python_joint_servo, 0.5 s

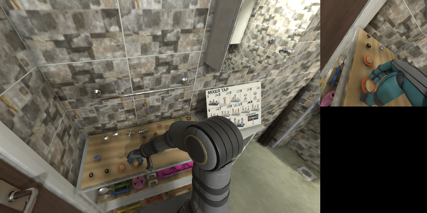R joints 14 11 28 138 81 23 -122, 371 169 28, 2 3 -100, 49 87 4, 32, tips 13 16 105, 20 61 106, 5 61 105. Torso joints 424. Camera 22 136 668, 75 -21 -63, -27 -96 0
arm.servo_j([0.241, 0.199, 0.484, 2.405, 1.411, 0.405, -2.137])
arm.gripper.move(0.032)
arm.move_thumb(0.013, 0.016, 0.105)
arm.move_index(0.020, 0.061, 0.106)
arm.move_middle(0.005, 0.061, 0.105)
torso.move(0.424)

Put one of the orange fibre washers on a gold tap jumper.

arm.servo_j([0.240, 0.155, 0.472, 2.402, 1.339, 0.433, -2.048])
arm.gripper.move(0.017)
arm.move_thumb(0.013, 0.020, 0.104)
arm.move_index(0.019, 0.059, 0.105)
arm.move_middle(0.005, 0.060, 0.104)
